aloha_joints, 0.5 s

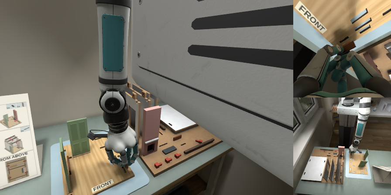R joints -22 68 108 -49 10 157, 437 122 63, 0 -14 -99, 7 -99 14, 5, tips 0 -7 146, -20 7 92, 6 10 147, -7 10 148, 14 4 119. Torso joints 934. Base. Camera 58 258 469, 82 -45 -36, -46 -89 5
[-0.393, 1.195, 1.885, -0.859, 0.171, 2.744, 0.03, 0.000, -0.007, 0.146, -0.020, 0.007, 0.092, 0.006, 0.010, 0.147, -0.007, 0.010, 0.148, 0.014, 0.004, 0.119, 0.934, 0.000, 0.000, 0.000]

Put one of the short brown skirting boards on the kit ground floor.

[-0.392, 1.238, 1.852, -0.924, 0.160, 2.807, 0.00, 0.000, 0.005, 0.138, -0.020, 0.007, 0.094, 0.001, 0.001, 0.142, -0.002, 0.001, 0.142, 0.016, 0.005, 0.115, 0.934, 0.000, 0.000, 0.000]
